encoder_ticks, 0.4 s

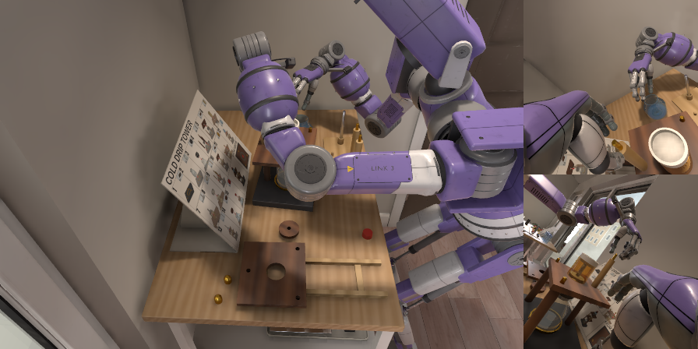R joints 34 26 44 120 96 -96 -42, 408 -292 197, 37 47 -80, 50 63 60, 76, tips 15 1 125, 24 92 126, 6 92 126, -10 40 66. L joints 117 8 -57 81 89 -83 -12, 504 -122 312, -2 -4 -100, -13 99 -4, 34, tips 15 -22 124, 24 -72 126, 6 -71 125, -10 -40 64. Torso joints 363. Base. Camera 420 718 827, 9 -73 -68, -100 -7 -5
2439,2339,2544,3412,3145,960,1573,76,15,1,125,24,92,126,6,92,126,-10,40,66,3377,2139,1404,2967,3061,1100,1917,34,15,-22,124,24,-72,126,6,-71,125,-10,-40,64,363,0,0,2048

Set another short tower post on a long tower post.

2439,2340,2544,3412,3144,960,1574,76,15,1,125,24,92,126,6,92,126,-10,40,66,3415,2123,1423,2932,3078,1072,1917,35,16,-21,124,24,-73,126,6,-72,125,-10,-40,66,363,0,0,2048
